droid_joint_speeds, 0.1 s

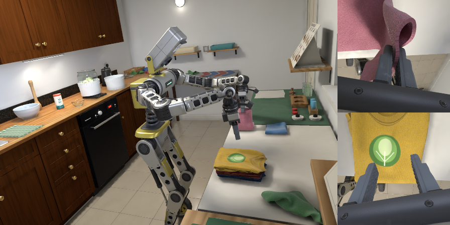R joints 82 51 -73 77 81 -92 10, 547 -333 1002, 13 3 -99, 24 -97 0, 50. L joints 59 40 -52 78 86 -89 28, 520 196 928, -1 -42 -91, -2 -91 42, 7. Torso joints 432. Base. Camera 702 -1428 1501, -38 87 -31, 93 35 -14

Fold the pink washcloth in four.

[0.00, 0.00, 0.00, 0.00, 0.00, 0.00, 0.00, 0.55, 0.12, -0.22, -0.23, 0.05, -0.34, -0.09, 0.27, 0.95, 0.000, 0.000, 0.000, 0.00]
